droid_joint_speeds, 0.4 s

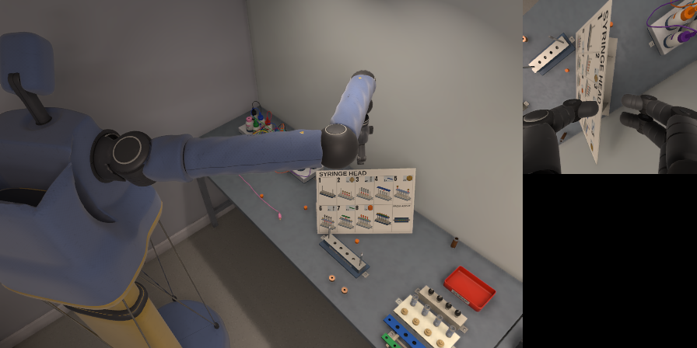R joints 114 83 -122 82 -80 2 76, 603 -866 334, 4 -3 -100, 98 21 3, 32, tips 0 -28 159, 15 26 160, -15 27 160. Torso joints 926. Base. Camera -585 -845 1402, 67 24 -70, 23 -97 -10

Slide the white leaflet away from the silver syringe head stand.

[-0.23, -0.10, -0.04, -0.28, 0.17, 0.19, -0.06, 0.79, 0.000, 0.000, 0.000, 0.000, 0.000, 0.000, 0.000, 0.000, 0.000, 0.000, 0.000, 0.000, 0.000]
